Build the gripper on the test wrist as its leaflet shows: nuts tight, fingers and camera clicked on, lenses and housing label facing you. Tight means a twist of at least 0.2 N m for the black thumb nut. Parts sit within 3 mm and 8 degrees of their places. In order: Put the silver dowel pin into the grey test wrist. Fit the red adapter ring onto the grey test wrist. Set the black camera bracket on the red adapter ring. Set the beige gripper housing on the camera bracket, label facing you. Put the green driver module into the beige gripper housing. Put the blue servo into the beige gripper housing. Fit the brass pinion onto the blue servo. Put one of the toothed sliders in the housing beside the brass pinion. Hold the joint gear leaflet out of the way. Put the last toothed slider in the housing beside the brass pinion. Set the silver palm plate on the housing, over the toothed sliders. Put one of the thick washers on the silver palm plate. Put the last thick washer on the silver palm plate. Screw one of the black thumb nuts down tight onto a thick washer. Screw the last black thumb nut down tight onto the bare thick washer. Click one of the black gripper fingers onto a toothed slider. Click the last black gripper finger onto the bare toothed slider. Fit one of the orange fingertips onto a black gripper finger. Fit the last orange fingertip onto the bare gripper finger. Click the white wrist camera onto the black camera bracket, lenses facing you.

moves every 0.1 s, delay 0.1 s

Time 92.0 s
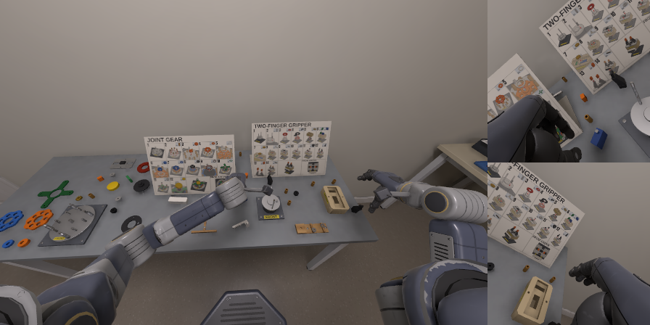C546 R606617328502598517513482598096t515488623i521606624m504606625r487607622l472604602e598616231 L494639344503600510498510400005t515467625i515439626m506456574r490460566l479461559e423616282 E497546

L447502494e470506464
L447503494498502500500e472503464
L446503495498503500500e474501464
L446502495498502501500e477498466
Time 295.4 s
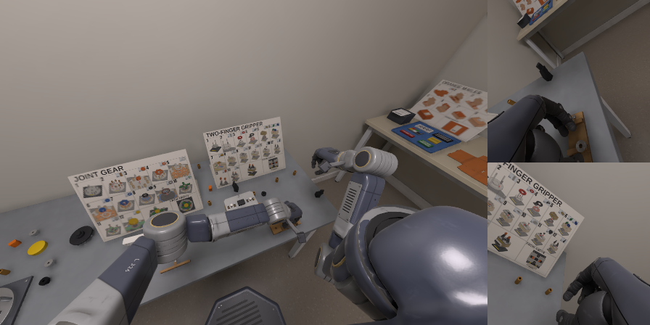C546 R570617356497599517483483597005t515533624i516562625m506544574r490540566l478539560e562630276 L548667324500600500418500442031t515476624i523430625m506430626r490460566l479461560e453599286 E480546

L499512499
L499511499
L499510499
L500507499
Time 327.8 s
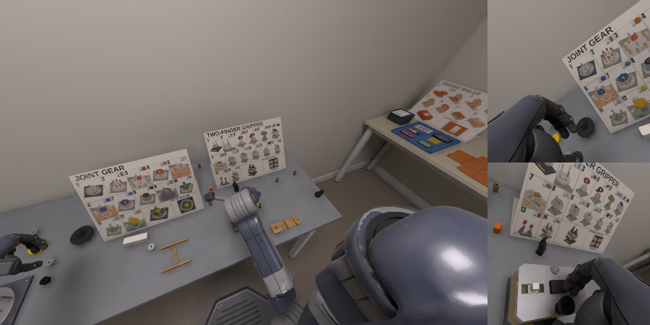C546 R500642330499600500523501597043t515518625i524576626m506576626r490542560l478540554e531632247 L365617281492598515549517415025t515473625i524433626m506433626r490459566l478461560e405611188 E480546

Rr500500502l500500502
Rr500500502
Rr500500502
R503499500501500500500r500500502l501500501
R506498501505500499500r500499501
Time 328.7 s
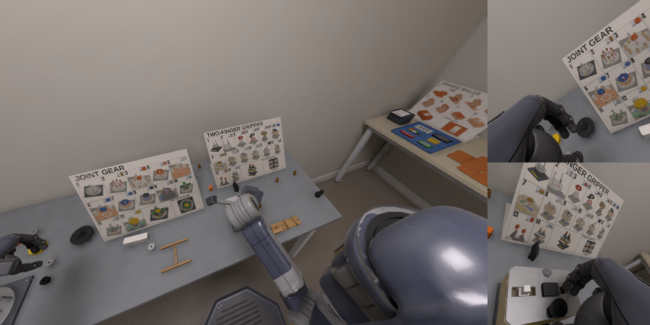C546 R503641331502600509522490597044t515517625i524576626m506576626r490540566l479540559e542634251 L365617281492598515549517415025t515473625i524433626m506433626r490459566l478461560e405611188 E480546

R490500504500498500500
R486500507500494500500
R487499512501491500500
R494500516501489500500t501503500
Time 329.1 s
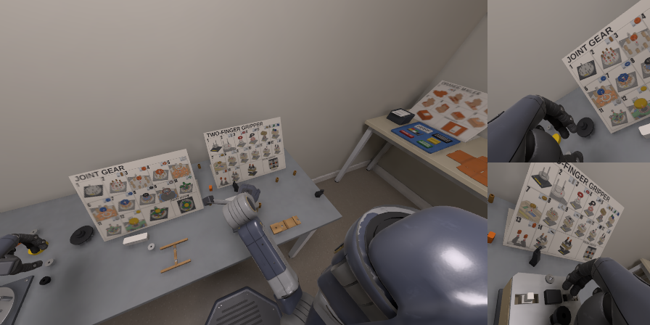C546 R500641334502599511518488598047t515515625i524577626m506576626r490540566l479539560e535633248 L365617281492598515549517415025t515473625i524433626m506433626r490459566l478461560e405611189 E480546

R501500518500489501500t500505500
R509500514500489500500t499505499
R514500508501489500500t497505499
R516500500501489500500t494504499
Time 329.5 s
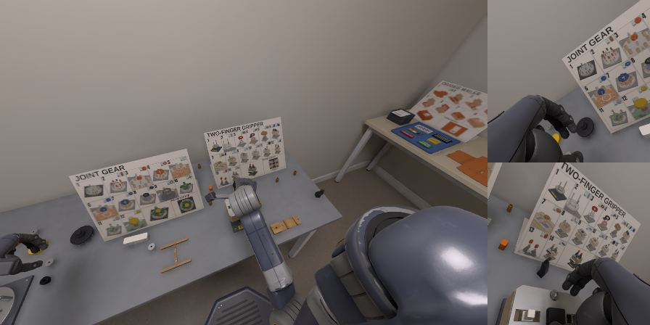C546 R498641341500599511502489599045t520516625i524577626m506576626r490540566l479539560e531632249 L365617281492598515549517415025t515473625i524433626m506433626r490459566l478461560e406611188 E480546

R515499493500488500500t493499500
R510499486500488500500t493495500e581498536
R503500481500488500500t495492501
R495502480499489500500t498490501
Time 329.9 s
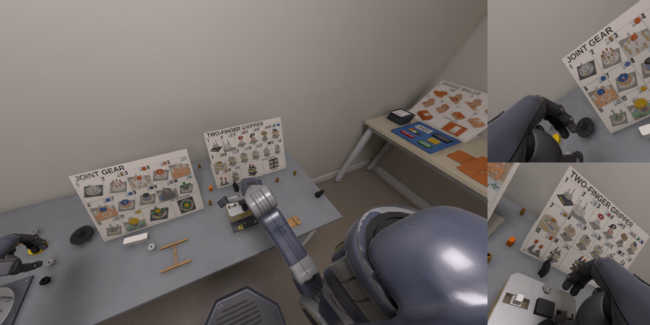C546 R503640339498599513485487598036t514526623i524577626m506576626r490540566l479539560e555633258 L365617281492598515549517415025t515473625i524433626m506433626r490459566l478461560e405611188 E480546

R487501484499489500500t501490501
R482499493499488500500t503494501
R481499502500489500500t504497501
R485500509500489501500t505501501
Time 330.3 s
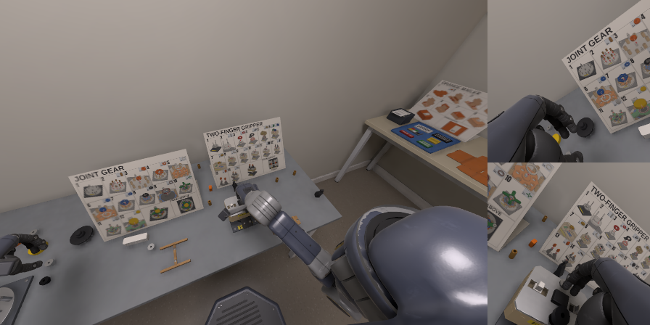C546 R498641333497599511468488594049t510512624i524577626m506576626r490540566l479539560e565631263 L365617281491598515549517415025t515473625i524433626m506433626r490459566l478461560e405611188 E480546

R492501514500489501500t503505500e483504500
R500500516501489500500t501507500e502499513
R507499514501489500500t499508499e514496516
R515499509501490500500t496508499
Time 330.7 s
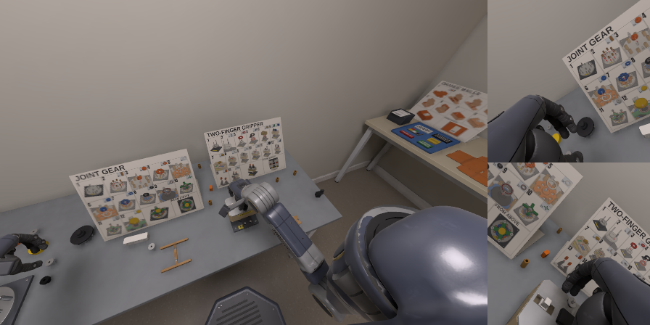C546 R493641338494599510452489587050t519511625i524577626m506576626r490540566l479539560e559633264 L365617281492598515549517415025t515473625i524433626m506433626r490459566l478461560e405611189 E480546

R519500502500490500500t492505499
R518500493500489500500t490498500
R514500486500488500500t491492501
R506501481500488500500t495488502
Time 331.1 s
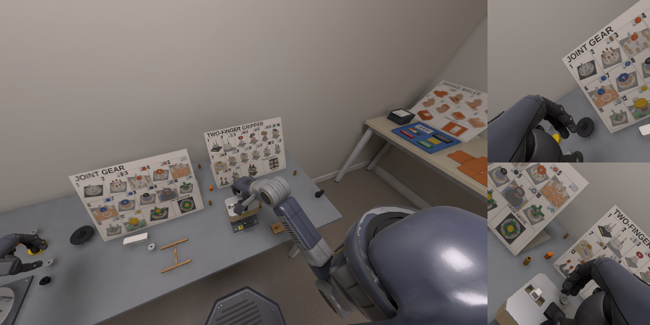C546 R498641338492599509439488578033t516528623i524577626m506576626r490540566l479539560e563632263 L365617280492599515549517415025t515473625i524433626m506433626r490459566l478461560e406611188 E480546

R497501479500488500500t499486502
R489501483500488500500t503489501
R483500490500489500500t506494501
R483500500499489500500t506499500
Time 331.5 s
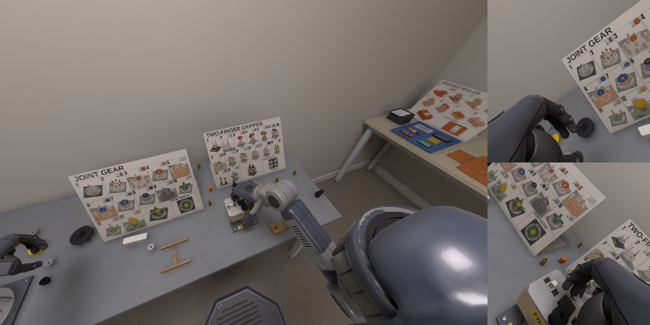C546 R497641332491599509426487566048t509513624i524577626m506576626r490540566l479539560e568630262 L365616281491598515549517415025t515473625i524433626m506433626r490459566l478461560e405611188 E480546

R484500506499489500500t507504500
R490501511500489500500t505509500
R498500516501489500500t501512500
R508499514501489500500t497512500
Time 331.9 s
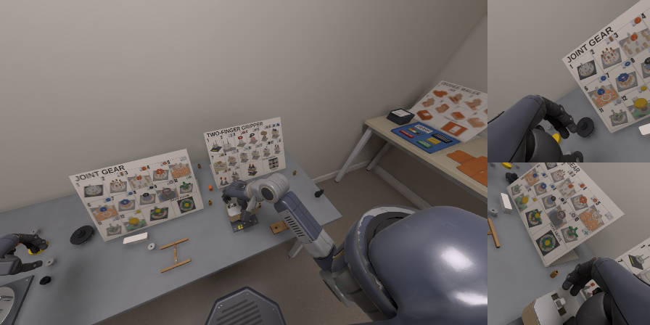C546 R490641333490599506415489552053t520508624i524577626m506576626r490540566l479539560e568630271 L365617281492598515549517415025t515473625i524433626m506433626r490459566l478461560e405611189 E480546

R516499510501489500500t492508499
R520500502501489500500t490502500
R521501493500489500500t491496500
R516502486500489500500t494491501
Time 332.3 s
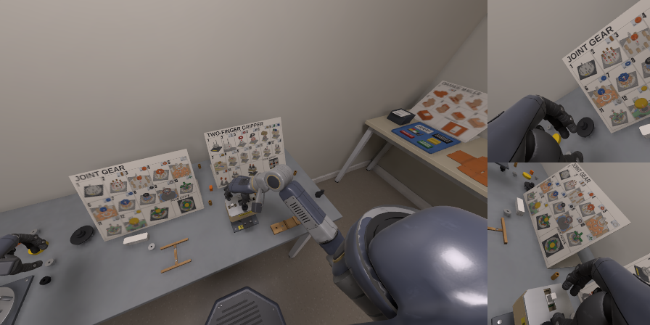C546 R494641336489599505408488537034t517528623i524577626m506576626r490540566l479539560e574626277 L365617281492598515549517415025t515473625i524433626m506433626r490459566l478461560e406611188 E480546

R508501481500488500500t499487502
R499501479499488500500t503486502
R491501481499489500500t508489502
R484501489499489499500t510496501
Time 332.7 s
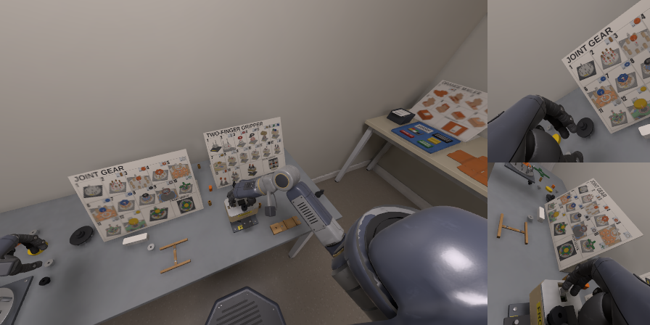C546 R497641330488599503403487521046t505515624i524577626m506576626r490540566l479539560e575626274 L365617280491598515549517415025t515473625i524433626m506433626r490459566l478461560e405611188 E480546

R482501496499489499500t510503501
R485501504500489500500t507509500
R491501511500489501500t502512500
R500500514500489501500t496513500
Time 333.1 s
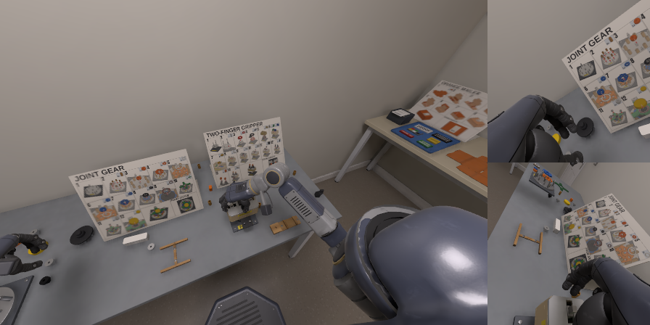C546 R490641328489599500401489504054t522507625i524577626m506576626r490540566l479539560e575623284 L365617281491598515549517415025t515473625i524433626m506433626r490459566l478461560e405611189 E480546

R509500514501489500500t493508500
R517501510501489500500t491502500
R522501503500489500500t490496500
R522501494500489500500t492491501
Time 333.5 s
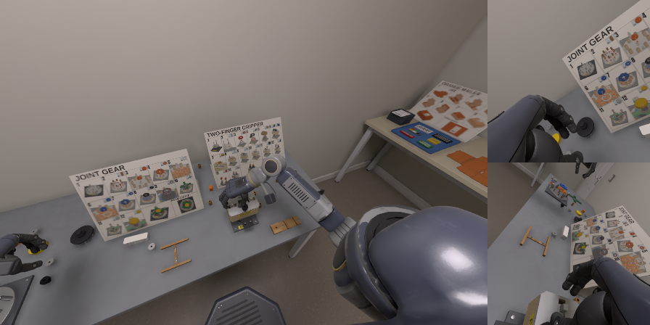C546 R492641332488599498402488487033t520528623i524577626m506576626r490540566l479539560e577619291 L365617281492598515549517415025t515473625i524433626m506433626r490459566l478461560e406611188 E480546

R520501489500490499500t496485502
R516502487500493499500t502482502
R512502489t508482502
R507502493t511489501
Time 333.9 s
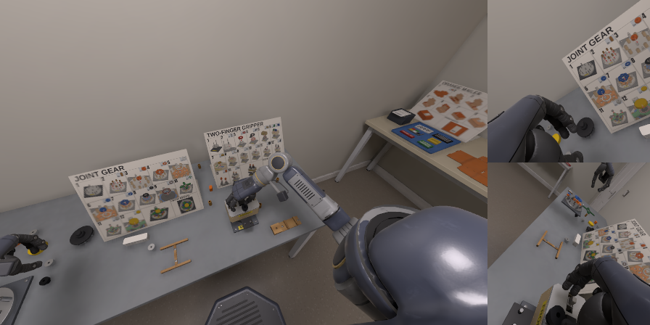C546 R498641329488599497404488473041t505520623i524577626m506576626r490540566l479539560e580618289 L365617280492598515549517415025t515473625i524433626m506433626r490459566l478461560e406611188 E480546

R503500498t505499501
Rt502505501
Rt500507500
hold
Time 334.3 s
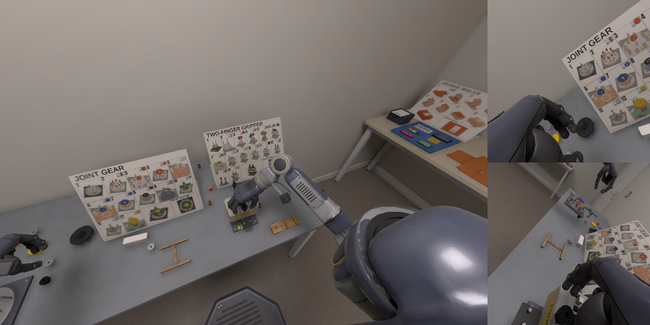C546 R499641328488599497405488473049t515513625i524577626m506576626r490540566l479539560e580619288 L365617281491598515549517415025t515473625i524433626m506433626r490459566l478461560e405611188 E480546

hold
R499499504
R495499512
R495500509
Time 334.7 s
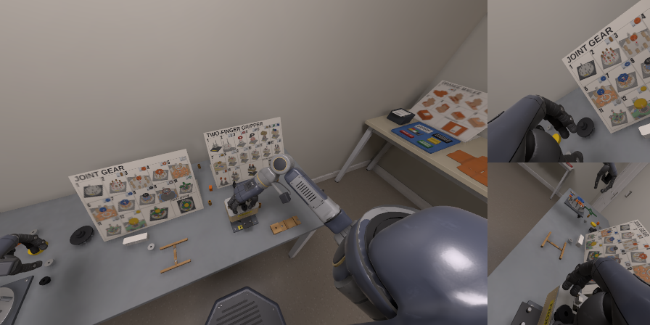C546 R499641328488599497405488473044t515517624i524577626m506576626r490540566l479539560e579618289 L365617280491598515549517415025t515473625i524433626m506433626r490459566l478461560e405611188 E480546

R499500498
R500500488
R498499482
R492499483
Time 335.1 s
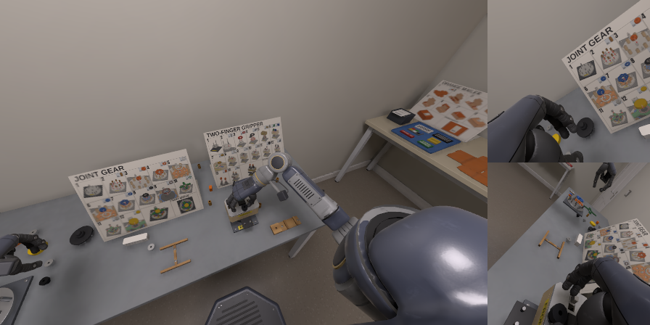C546 R498641329488599497404488473046t514515624i524577626m506576626r490540566l479539560e579618289 L365617280491598515549517415025t515473625i524433626m506433626r490459566l478461560e405611188 E480546

R484500488t502505500
R481500497t502508500e495497511
R482500506t499510500
R489500514t495509499
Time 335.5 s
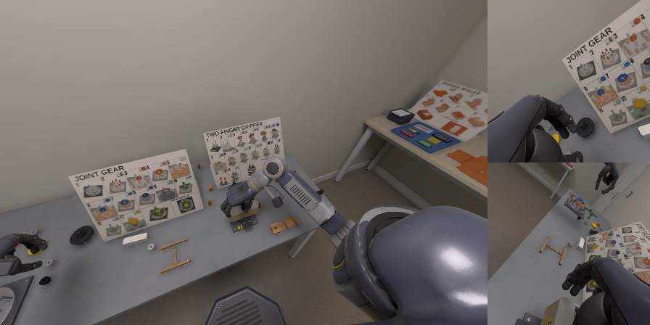C546 R492641324488599497404488473049t520512625i524577626m506576626r490540566l479539560e577619290 L365616281491598515549518415025t515473625i524433626m506433626r490459566l478461560e405611188 E480546

R499500518t492505499
R510500516t493500500
R518500510t496497500
R519499500t498496501
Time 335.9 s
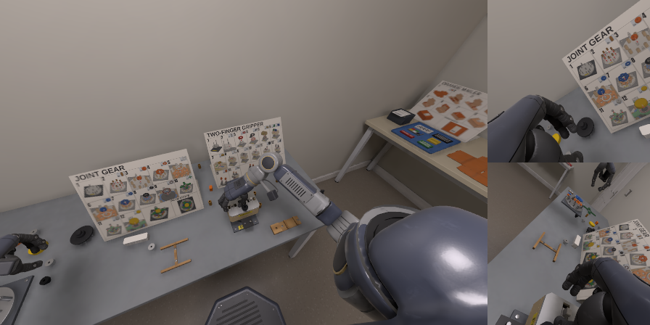C546 R491642330489599497404488473038t514524624i524577626m506576626r490540566l479539560e577617295 L365617281492599515549517415025t515473625i524433626m506433626r490459566l478461560e406611188 E480546

R518500492t501492501
R511500485t504492501
R502500481t506495501
R492500483t508498501
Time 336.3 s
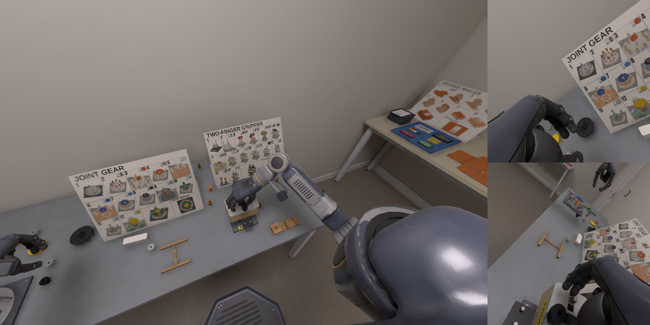C546 R497641329488599497404488473044t508517624i524577626m506576626r490540566l479539560e579619289 L365617280491598515549517415025t515473625i524433626m506433626r490459566l478461560e405611188 E480546

R484500487t507502500
R480500496t506507500
R481500505t502510499e494494517
R488499513t497511499
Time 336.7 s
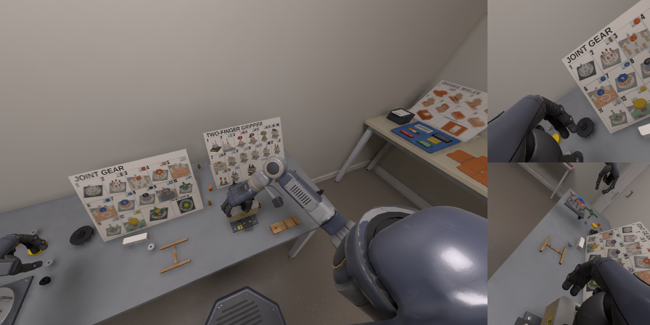C546 R492642325489599497404488473052t520509625i524577626m506576626r490540566l479539560e576620290 L365617281491598515549517415025t515473625i524433626m506433626r490459566l478461560e405611188 E480546

R497499520t493508499
R508500521t491502500
R518501516t492498500
R523500503t494496501
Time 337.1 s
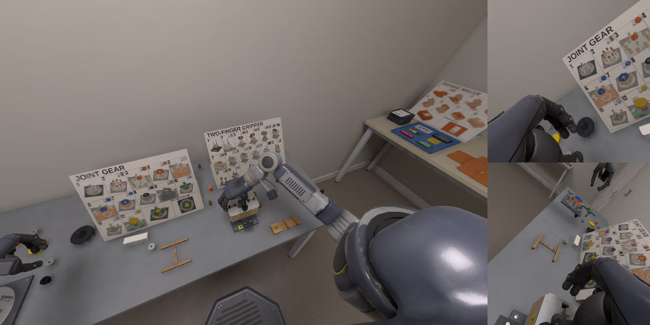C546 R491641331489599497404488473038t518523623i524577626m506576626r490540566l479539560e576617296 L365617281492598515549517415025t515473625i524433626m506433626r490459566l478461560e406611188 E480546

R523500489t497495501
R515499483t501496501
R506499486
R501500493t502499500
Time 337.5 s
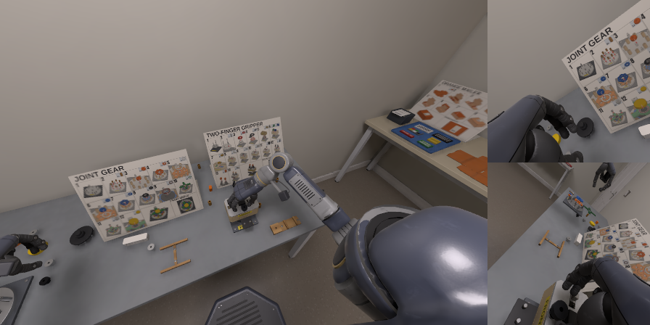C546 R499642329488599497405487473043t513518624i524577626m506576626r490540566l479539560e579619289 L365617280491598515549517415025t515473625i524433626m506433626r490459566l478461560e405611188 E480546

hold
R500500499
hold
hold
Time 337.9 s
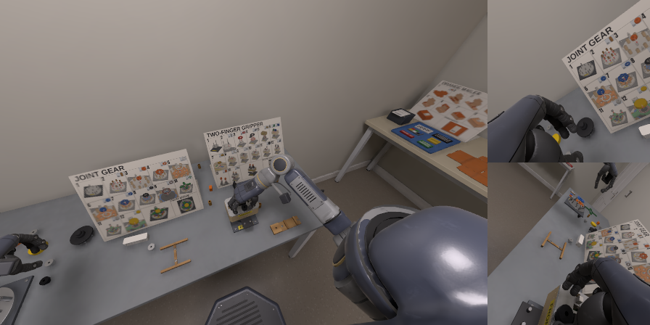C546 R499642327488599497404488473044t515518625i524577626m506576626r490540566l479539560e579619287 L365617280492598515549517415025t515473625i524433626m506433626r490459566l478461560e405611188 E480546

R501499499
R501499500500500499500t500504500i500495500m500496500
R502501502501500496500t501511498i500494499m500494498r500500499l500500499
R503502504502500493500t500504500i500496500m500496500r499500500l501500500
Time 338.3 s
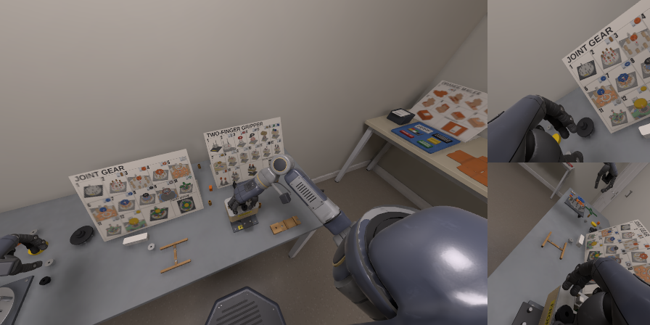C546 R499642328489599497404488473043t515518625i524576626m506575626r490540566l479539560e579619288 L365617280491598515549517415025t515473625i524433626m506433626r490459566l478461560e405611188 E480546

R503502504502500492500t501512498i499494499m500494499r500500499l500500499e504491514
R503501503502500494500t501520495i499490498m500490497r500500497l501501498
R502500502502501497500t500497500i500501500m500501500r500500501l500500501
Rt499491501r500500501l500500501
